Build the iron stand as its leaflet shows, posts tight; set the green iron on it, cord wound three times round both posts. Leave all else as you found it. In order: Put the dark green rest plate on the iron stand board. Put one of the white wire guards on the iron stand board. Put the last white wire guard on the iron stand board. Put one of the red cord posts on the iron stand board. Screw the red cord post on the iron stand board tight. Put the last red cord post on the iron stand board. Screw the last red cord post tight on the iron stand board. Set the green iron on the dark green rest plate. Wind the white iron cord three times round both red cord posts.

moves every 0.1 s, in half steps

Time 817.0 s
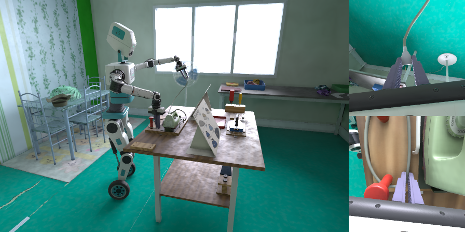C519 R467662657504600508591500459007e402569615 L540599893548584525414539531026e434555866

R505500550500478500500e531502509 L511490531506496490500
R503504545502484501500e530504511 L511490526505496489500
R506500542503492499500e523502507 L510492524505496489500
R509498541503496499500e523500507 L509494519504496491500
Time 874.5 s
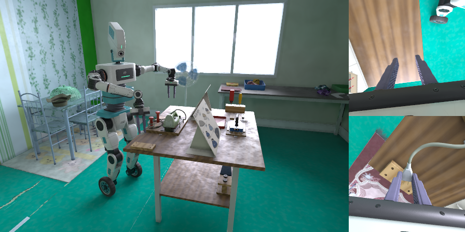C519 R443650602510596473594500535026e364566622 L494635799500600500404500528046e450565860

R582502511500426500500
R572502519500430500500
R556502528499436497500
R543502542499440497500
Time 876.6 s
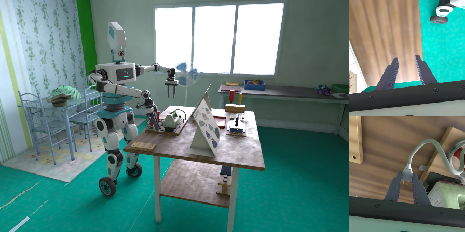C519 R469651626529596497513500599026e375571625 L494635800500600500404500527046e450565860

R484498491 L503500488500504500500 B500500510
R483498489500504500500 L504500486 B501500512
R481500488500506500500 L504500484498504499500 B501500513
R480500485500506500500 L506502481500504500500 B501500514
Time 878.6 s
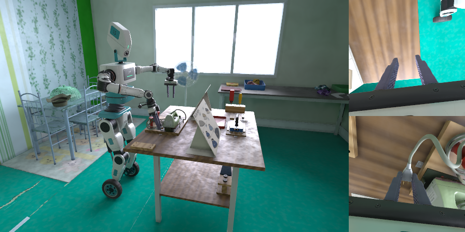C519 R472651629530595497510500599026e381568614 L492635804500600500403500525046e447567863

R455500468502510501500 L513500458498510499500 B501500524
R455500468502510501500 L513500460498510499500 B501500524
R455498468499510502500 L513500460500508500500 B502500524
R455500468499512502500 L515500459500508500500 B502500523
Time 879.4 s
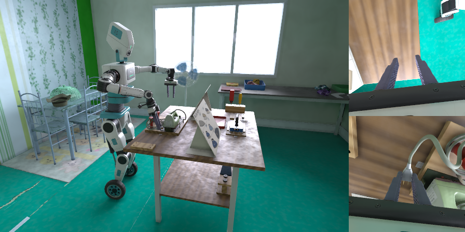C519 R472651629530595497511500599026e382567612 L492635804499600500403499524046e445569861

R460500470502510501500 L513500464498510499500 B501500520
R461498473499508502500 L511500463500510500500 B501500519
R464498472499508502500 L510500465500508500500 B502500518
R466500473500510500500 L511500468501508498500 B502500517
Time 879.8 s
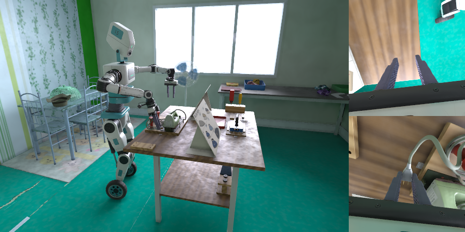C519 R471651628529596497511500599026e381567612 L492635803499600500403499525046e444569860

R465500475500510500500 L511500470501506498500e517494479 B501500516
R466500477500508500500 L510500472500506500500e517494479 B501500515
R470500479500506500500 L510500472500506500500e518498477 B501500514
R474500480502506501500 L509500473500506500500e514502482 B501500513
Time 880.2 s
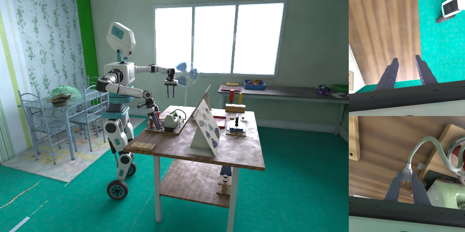C519 R471652627530595496512500599026e380567612 L493635802500600500403500526046e444568859

R475498483502506501500 L508500475498506499500e514500482 B501500512
R475500483499506502500 L507500479498506499500 B501500510
R478500484499506502500 L509500480500504500500 B500500508
R482500486500506500500 L508500482500504500500 B500500507
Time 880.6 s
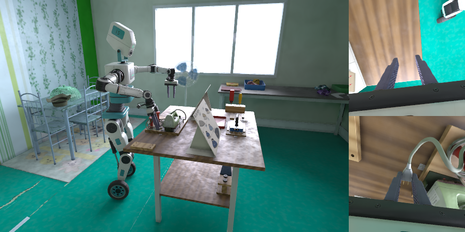C519 R470651627529596497512500599026e379566612 L493635801500600500404500526046e444568857

R483498489 L504500484500504500500 B501500506
R486498492500504500500 L503500488 B501500504
R490500494 L504500491500502500500 B500500502
R492500492 L503500493
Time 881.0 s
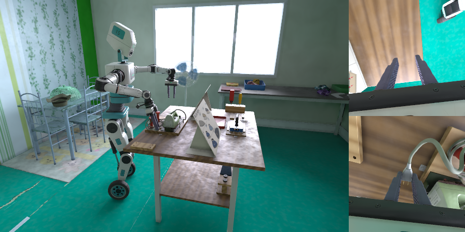C519 R468651626529596496513500599026e378566612 L494635800500600500404500527046e444568856

R493500495500502500500 L502500494500502500500
R496500498 L502500496
R498500499
hold
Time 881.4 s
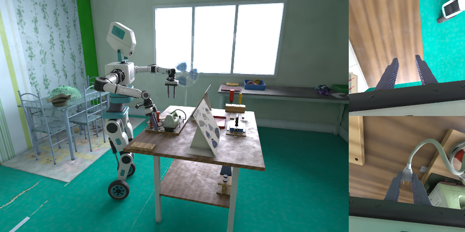C519 R467652625529596496514500599026e377566613 L494635799499600500404499528046e445568855

hold
hold
R492500484500506500500
R482498466500512500500
R470498446500520500500
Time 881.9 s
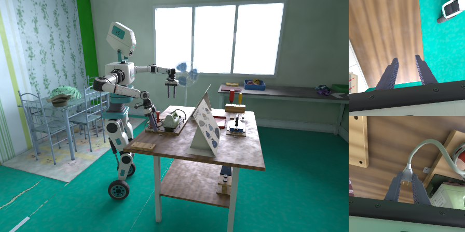C519 R466652622529596495517500599026e374566613 L494635799500600500404500528046e445568855

R463498433500526500500
R456498429500528500500
R449500431500526500500
R433502437500526500500e441500512
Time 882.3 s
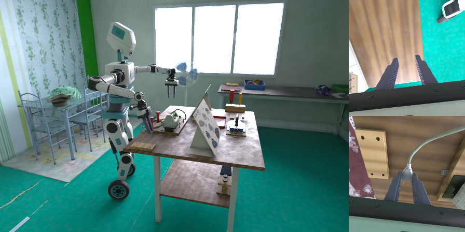C519 R456651606528596489537500593026e365565614 L494635799500600500404500528046e445568855

R418504448500524500500e429502520
R409506468497518501500
R411506491497512501500
R415506521499498502500
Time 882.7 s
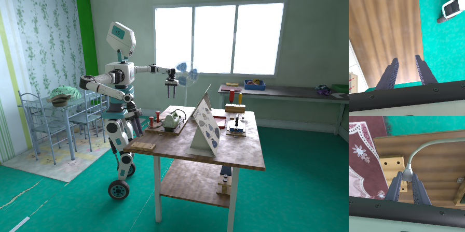C519 R439652599526595485549500587026e349563620 L494635799500600500404500528046e445568855

R425508544501486503500e427490539
R451506555500478500500
R478504558500472500500
R509502562501466503500
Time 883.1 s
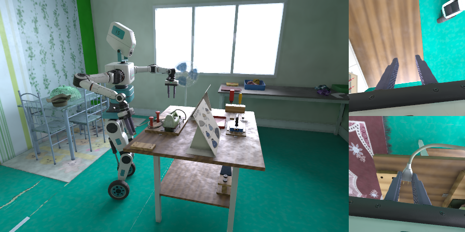C519 R425654610528595489536501593026e338561627 L494635799500600500404500528046e445568855

R532502568502460501500
R545500569502460501500e531508478
R553500566500462500500
R561500556500470500500
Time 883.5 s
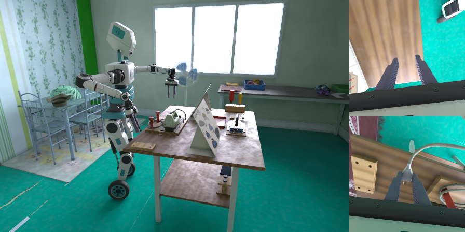C519 R433654623529596497511500599026e345561622 L494635799500600500404500528046e445568855

R570500545500478500500
R582500532500482500500
R587500526500484500500
R574500520500488500500
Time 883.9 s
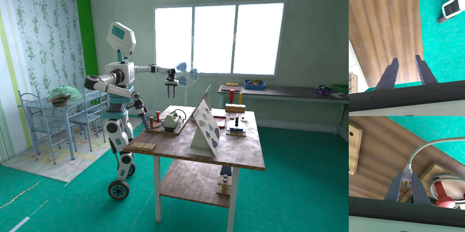C519 R452654633529596502492500600026e364564615 L494635799500600500404500528046e445568855

R554498512501494498500
R526498505501498498500
R508498501
hold
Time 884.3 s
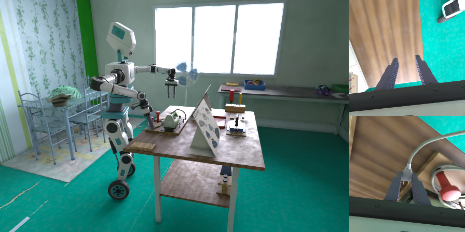C519 R459654634529596503489500599026e371565613 L494635799500600500404500528046e445568855

hold
R506492507501498503500
R514484514503496508500
R522478525504496512500
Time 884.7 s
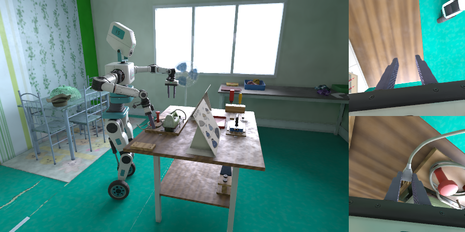C519 R460652636527596505487499599026e373565613 L494635799500600500404500528046e445568855

R528476536505494515500
R526480541504492510500
R520488545502490505500
R518494549500486500500
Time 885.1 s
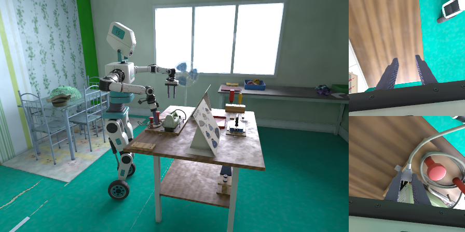C519 R466648646518598509480495598026e385566612 L494635799500600500404500528046e445568855

R519496553500480500500
R519498558500478500500
R518500560500476500500
R516500561498478499500
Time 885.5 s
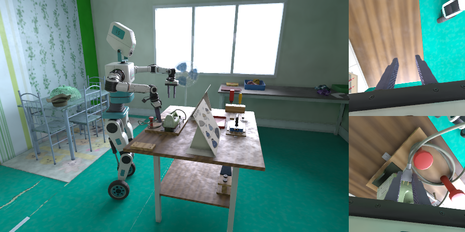C519 R470648659516598511463496593026e394567613 L494635799500600500404500528046e445568855

R514500560497480497500e548498509
R519498564498480495500e550494510
R523496570498480495500e553496514
R517498572499482497500e555504519
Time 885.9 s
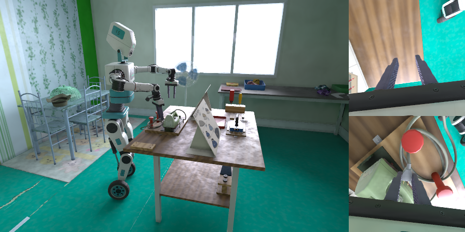C519 R474648672517598509448501586026e406567616 L494635799500600500404500528046e445568855

R515498573503480499500
R515498573505480498500
R519498573504480495500
R517498568503482497500
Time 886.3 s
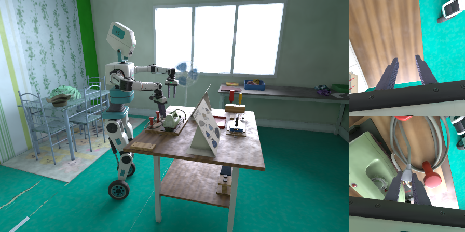C519 R477648685517598513436501577026e417568621 L494635799500600500404500528046e445568855

R513500562505484498500
R511500557505484498500
R511500552503484497500
R510500550503488497500
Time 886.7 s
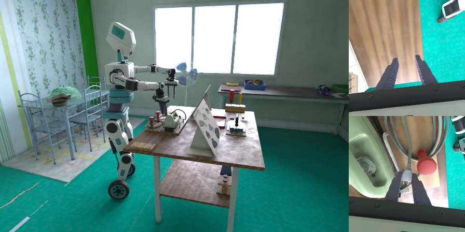C519 R479648697516597516426501568026e426569626 L494635799500600500404500528046e445568855

R509500545503490497500
R509498534505492498500
R508496527505496498500
Re507492505
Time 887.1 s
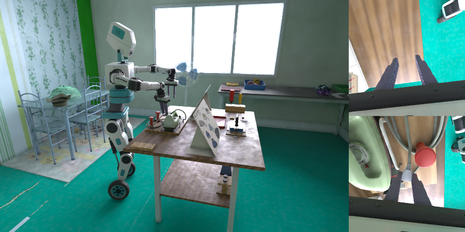C519 R480649703515597518422500562026e430570629 L494635799500600500404500528046e445568855

R504496510503500497500
hold
hold
R495502513504502500500
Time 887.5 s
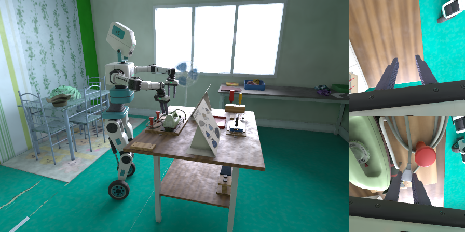C519 R480648704515597518421501562026e430569629 L494635799500600500404500528046e445568855

R486508518504504500500
R487518516505504498500
R493524512
R496526509
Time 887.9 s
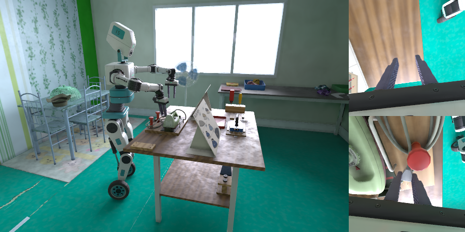C519 R478653705516597519422500562026e430571629 L494635799500600500404500528046e445568855

R500524506503502499510
R500514506503502499509
hold
hold
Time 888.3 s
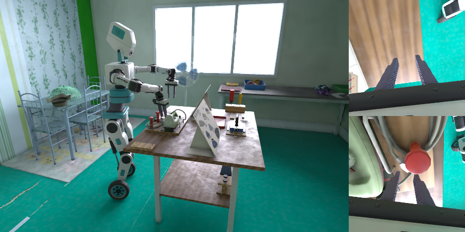C519 R477656706516597520422500562036e431572630 L494635799500600500404500528046e445568855

R500502500502502501500
hold
R501500498
hold
hold
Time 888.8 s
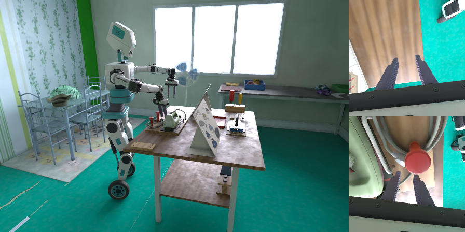C519 R477656706516597520422499563035e430572629 L494635799500600500404500528046e445568855

R501500498
hold
hold
hold
R500488500
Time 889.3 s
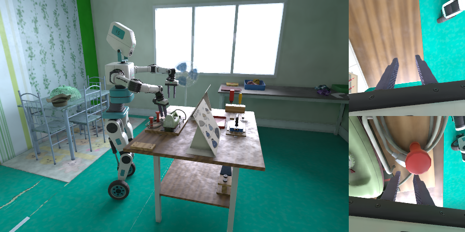C519 R478656706516597520422499563035e430572629 L494635799500600500404500528046e445568855

R500476500
R498458499
R499442497
R499436497
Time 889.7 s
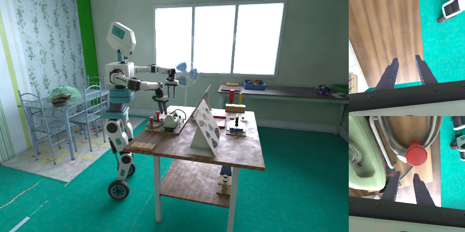C519 R477649706516597521422499563035e429569628 L494635799500600500404500528046e445568855

R499436497
R497436497
R492438492499504502525
R484442482498508504500
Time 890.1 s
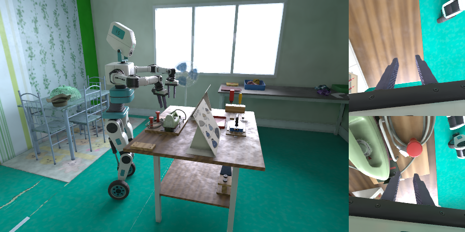C519 R476633705516597520423499564035e427564627 L494635799500600500404500528046e445568855

R473444471498512504500
R460454461496518505500
R449462450495524507500
R442464443495528507500
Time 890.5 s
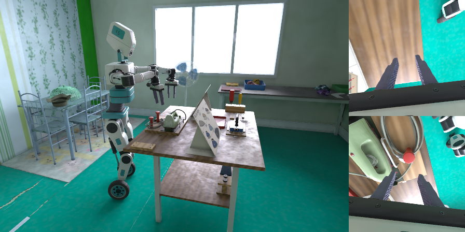C519 R468622696515598516433499574060e419561622 L494635799500600500404500528046e445568855

R435464438494530508500
R432464435494530510500
R433466437494530510500
R438468441494528508500
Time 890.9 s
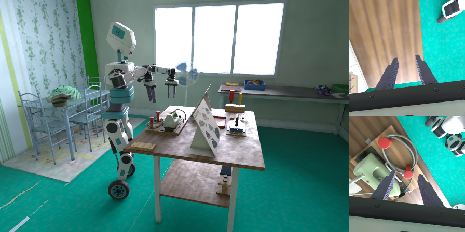C519 R455615684513599509449499586060e404560615 L494635799500600500404500528046e445568855

R446472449494524508500
R462480462495518507500
R477488477496512505500
R489494491
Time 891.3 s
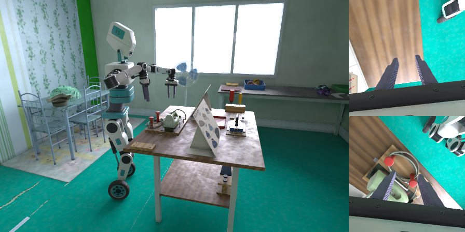C519 R445609674510599504464500593060e394561613 L494635799500600500404500528046e445568855

R497498497
hold
hold
hold
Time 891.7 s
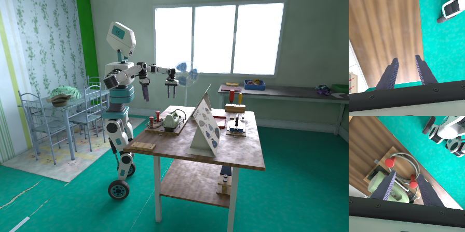C519 R444609674509600503464500593060e394561613 L494635799500600500404500528046e445568855

hold
hold
hold
hold
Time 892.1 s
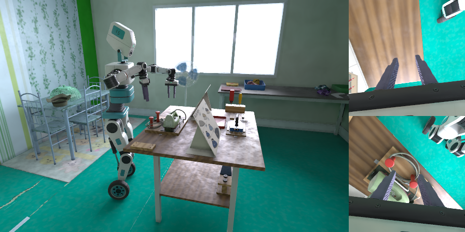C519 R444609674509600503464500593060e394561613 L494635799500600500404500528046e445568855

hold
hold
hold
hold
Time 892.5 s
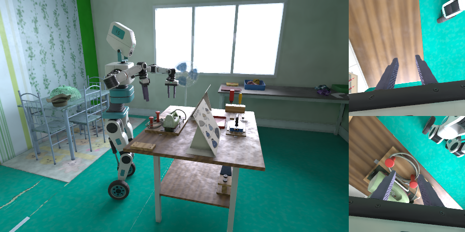C519 R444609674509600503464500593060e394561613 L494635799500600500404500528046e445568855

done
